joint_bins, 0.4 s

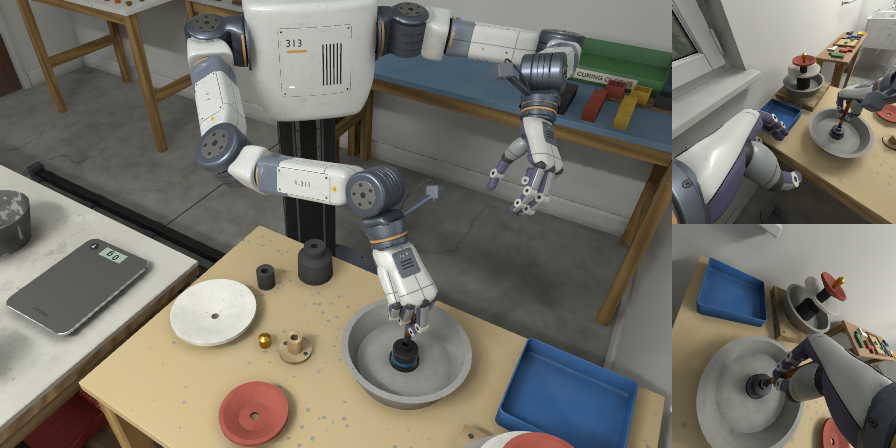R joints 72 -1 -60 54 39 -70 30, 721 60 123, 0 0 -100, 95 30 0, 0, tips 16 37 124, 23 48 125, 5 56 126, -10 43 56, -22 42 51. L joints 76 69 -65 110 76 -59 63, 580 261 243, 9 -49 -87, -98 -18 0, 60, tips 15 -10 124, 23 -84 126, 6 -84 125, -10 -40 66, -21 -38 60. Torso joints 634. Base. Camera 1250 -162 782, -76 14 -63, 18 98 0

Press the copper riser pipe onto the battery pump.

126 129 125 134 123 128 132 0 128 128 128 128 128 128 128 128 128 128 128 128 128 128 128 128 128 128 128 128 128 128 158 128 128 128 128 128 128 128 128 128 128 128 128 128 128 128 128 128 128 128
